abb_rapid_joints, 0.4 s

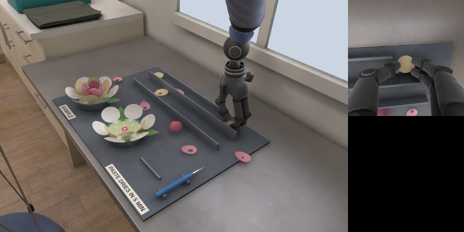R joints 63 66 -96 83 -59 -12 -138, 653 -662 34, 0 -8 -100, -45 -89 7, 25, tips 0 -25 177, 15 23 178, -15 23 178. Torso joints 921. Base. Camera -132 -900 634, 69 41 -60, 53 -85 3
MoveAbsJ [63.3,65.9,-96.3,82.8,-59.1,-11.8,-137.5], vmax, fine, tool0;
g_MoveTo 25.0;
Set_thumb [0.0,-24.6,176.7];
Set_index [15.2,22.7,177.6];
Set_middle [-15.2,23.0,178.1];
Set_torso [921.5];
Set_base [0.0,0.0,0.0];

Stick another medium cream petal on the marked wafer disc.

MoveAbsJ [62.9,65.1,-95.2,81.2,-60.4,-11.7,-130.5], vmax, fine, tool0;
g_MoveTo 25.3;
Set_thumb [0.0,-25.6,175.8];
Set_index [15.2,24.7,177.6];
Set_middle [-15.2,24.0,177.1];
